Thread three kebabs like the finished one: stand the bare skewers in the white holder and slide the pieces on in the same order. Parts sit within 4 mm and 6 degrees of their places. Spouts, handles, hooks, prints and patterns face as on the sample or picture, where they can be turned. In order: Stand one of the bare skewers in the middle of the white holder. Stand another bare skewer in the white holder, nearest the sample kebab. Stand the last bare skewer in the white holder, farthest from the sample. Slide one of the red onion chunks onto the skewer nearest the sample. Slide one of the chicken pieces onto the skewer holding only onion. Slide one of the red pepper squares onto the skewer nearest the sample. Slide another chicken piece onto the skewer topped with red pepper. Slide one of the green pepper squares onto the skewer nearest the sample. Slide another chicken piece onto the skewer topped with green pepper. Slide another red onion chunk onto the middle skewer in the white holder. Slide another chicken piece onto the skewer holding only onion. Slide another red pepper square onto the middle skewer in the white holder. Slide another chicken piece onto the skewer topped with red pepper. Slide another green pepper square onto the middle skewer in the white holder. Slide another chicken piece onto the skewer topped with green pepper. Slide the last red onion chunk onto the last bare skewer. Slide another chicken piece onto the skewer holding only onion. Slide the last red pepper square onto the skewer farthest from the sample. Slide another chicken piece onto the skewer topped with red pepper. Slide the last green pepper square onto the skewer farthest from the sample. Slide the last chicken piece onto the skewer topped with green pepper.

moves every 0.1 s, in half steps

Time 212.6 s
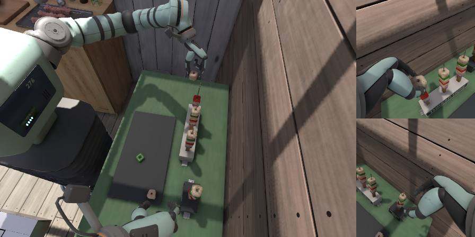C560 R494594255500591542600500501019t513517604i513562605m505536562e408577203 L521616365488589456403500525012t512478604i512443605m505463553e453611433

L541508487502484499500
L518506487
hold
Lt503482494
hold
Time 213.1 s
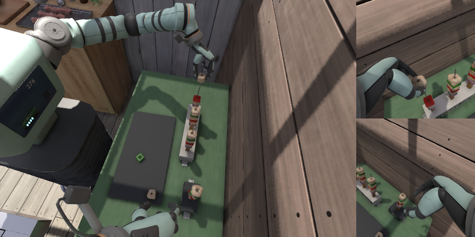C560 R494595255499591542600500501019t513517604i513562605m505536562e408577203 L527617364492589456402500518012t512478604i512443605m505463553e456612430

hold
hold
L499498498
L498498497
hold
